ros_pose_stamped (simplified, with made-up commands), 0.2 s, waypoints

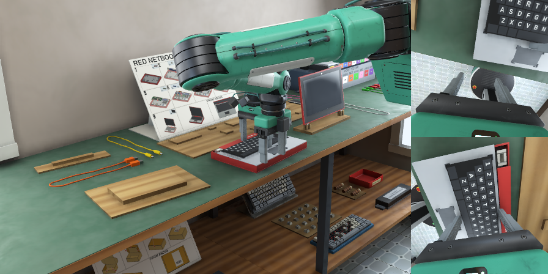R 519 156 41, 0 -1 -100, 100 7 0, 90. L 370 253 62, -1 0 -100, 6 -100 0, 74. Base. Camera -464 1255 582, 70 -63 -34, -68 -74 -3
right_pose: {position: {x: 0.5194, y: 0.1560, z: 0.0413}, orientation: {x: 0.683, y: 0.730, z: -0.002, w: 0.002}}
right_gripper: {position: 0.0896}
left_pose: {position: {x: 0.3696, y: 0.2532, z: 0.0622}, orientation: {x: -0.999, y: -0.031, z: 0.006, w: 0.001}}
left_gripper: {position: 0.0739}
base: {forward: 0.0000, left: 0.0000, turn_left: 0.000}

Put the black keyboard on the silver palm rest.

right_pose: {position: {x: 0.5195, y: 0.1559, z: 0.0407}, orientation: {x: 0.683, y: 0.730, z: -0.002, w: -0.002}}
right_gripper: {position: 0.0890}
left_pose: {position: {x: 0.3695, y: 0.2529, z: 0.0630}, orientation: {x: -0.999, y: -0.032, z: 0.001, w: -0.002}}
base: {forward: 0.0001, left: 0.0001, turn_left: 0.000}
